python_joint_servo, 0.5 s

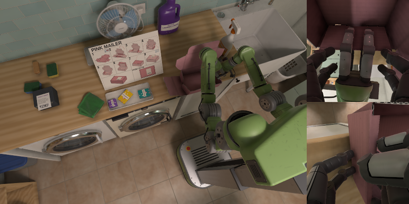R joints -1 -22 83 43 66 -118 -41, 511 -82 930, 9 43 -90, 4 90 44, 7, tips 18 -13 146, 18 10 145, -18 11 145, -18 -12 145. L joints -18 0 60 54 80 -128 -108, 510 -87 996, -3 -57 -82, 100 -5 -1, 85, tips 18 50 146, 18 -51 147, -18 -50 147, -18 50 147. Torso joints 744. Base. Camera 64 549 2021, 34 -14 -93, -34 -94 2
right.servo_j([-0.018, -0.389, 1.441, 0.750, 1.146, -2.066, -0.715])
right.gripper.move(0.007)
right.move_thumb(0.018, -0.013, 0.146)
right.move_index(0.018, 0.010, 0.145)
right.move_middle(-0.018, 0.011, 0.145)
right.move_ring(-0.018, -0.012, 0.145)
left.servo_j([-0.315, 0.006, 1.051, 0.941, 1.390, -2.228, -1.884])
left.gripper.move(0.085)
left.move_thumb(0.018, 0.050, 0.146)
left.move_index(0.018, -0.051, 0.147)
left.move_middle(-0.018, -0.050, 0.147)
left.move_ring(-0.018, 0.050, 0.147)
torso.move(0.744)
base.move(0.000, 0.000, 0.000)

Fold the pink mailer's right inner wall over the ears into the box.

right.servo_j([-0.017, -0.388, 1.445, 0.748, 1.150, -2.069, -0.712])
right.gripper.move(0.000)
right.move_thumb(0.018, -0.005, 0.142)
right.move_index(0.018, 0.002, 0.141)
right.move_middle(-0.018, 0.001, 0.140)
right.move_ring(-0.018, 0.001, 0.140)
left.servo_j([-0.311, 0.000, 1.026, 0.953, 1.372, -2.201, -1.916])
left.gripper.move(0.083)
left.move_thumb(0.019, 0.050, 0.146)
left.move_index(0.018, -0.049, 0.147)
left.move_ring(-0.018, 0.050, 0.146)
